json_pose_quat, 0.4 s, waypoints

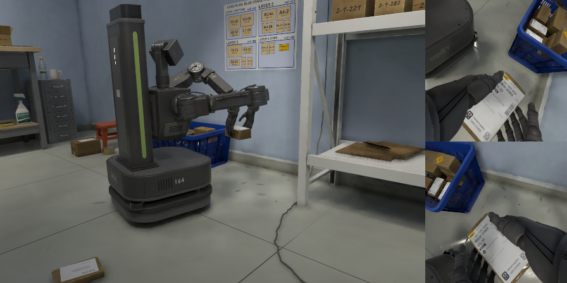R 489 -21 367, -78 32 -53, 62 29 -73, 23, tips 58 74 72, 26 105 95, 5 113 100, -17 106 95, -38 89 83. L 484 -20 366, 83 20 -53, 56 -39 73, 23, tips 57 -73 72, 26 -105 95, 5 -113 100, -17 -106 95, -37 -89 83. Base. Camera -601 -1406 673, 54 81 -22, 83 -56 -3
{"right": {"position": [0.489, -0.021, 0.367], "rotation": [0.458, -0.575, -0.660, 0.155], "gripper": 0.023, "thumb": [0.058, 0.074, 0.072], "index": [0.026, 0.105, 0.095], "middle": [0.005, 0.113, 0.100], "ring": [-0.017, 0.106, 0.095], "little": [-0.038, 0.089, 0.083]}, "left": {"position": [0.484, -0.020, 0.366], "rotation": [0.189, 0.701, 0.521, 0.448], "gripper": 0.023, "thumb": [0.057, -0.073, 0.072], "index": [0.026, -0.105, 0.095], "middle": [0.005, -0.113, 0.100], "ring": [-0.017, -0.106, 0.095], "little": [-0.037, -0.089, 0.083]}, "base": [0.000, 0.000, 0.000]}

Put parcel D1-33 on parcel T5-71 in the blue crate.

{"right": {"position": [0.484, -0.019, 0.366], "rotation": [0.466, -0.571, -0.656, 0.162], "gripper": 0.008, "thumb": [0.058, 0.073, 0.072], "index": [0.025, 0.102, 0.096], "middle": [0.005, 0.107, 0.103], "ring": [-0.016, 0.098, 0.100], "little": [-0.037, 0.086, 0.084]}, "left": {"position": [0.489, -0.020, 0.367], "rotation": [0.197, 0.695, 0.520, 0.455], "gripper": 0.008, "index": [0.025, -0.101, 0.097], "middle": [0.005, -0.106, 0.104], "ring": [-0.016, -0.098, 0.099], "little": [-0.036, -0.087, 0.085]}, "base": [0.007, 0.108, 0.053]}
